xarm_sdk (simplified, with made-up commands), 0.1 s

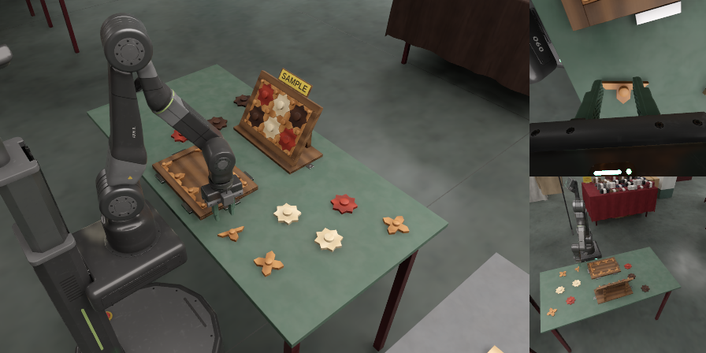R 300 -142 68, 0 1 -100, 99 -16 0, 38. Base. Camera -176 -945 1061, 46 58 -67, 79 -62 0
arm.set_servo_cartesian([300.1, -141.7, 67.7, 179.9, -0.6, 80.8])
arm.set_gripper_position(295)
base.move(0.0, 0.0, 0.0)

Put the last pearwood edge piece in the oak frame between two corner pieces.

arm.set_servo_cartesian([301.2, -172.2, 58.4, 180.2, -0.2, 80.3])
base.move(-0.1, -0.1, 0.0)
